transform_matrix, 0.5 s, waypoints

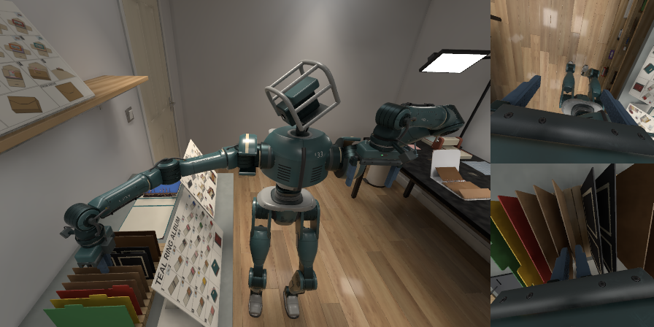R 456 -642 1020, 0 1 -100, -100 -7 0, 12. L 313 163 1270, 0 0 -100, 0 -100 0, 110. Base. Camera 882 -208 1649, -87 -1 -50, -3 100 2
right matrix: 0.075 -0.997 -0.003 0.456 -0.997 -0.075 0.007 -0.642 -0.008 0.002 -1.000 1.020; gripper: 0.012
left matrix: 1.000 0.002 0.001 0.313 0.002 -1.000 -0.001 0.163 0.001 0.001 -1.000 1.270; gripper: 0.110
base: 0.000 0.000 0.000

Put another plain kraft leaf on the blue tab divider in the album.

right matrix: 0.074 -0.997 -0.001 0.456 -0.997 -0.074 0.006 -0.642 -0.006 0.001 -1.000 1.015; gripper: 0.000
left matrix: 1.000 0.002 0.000 0.313 0.002 -1.000 -0.001 0.163 0.000 0.001 -1.000 1.270
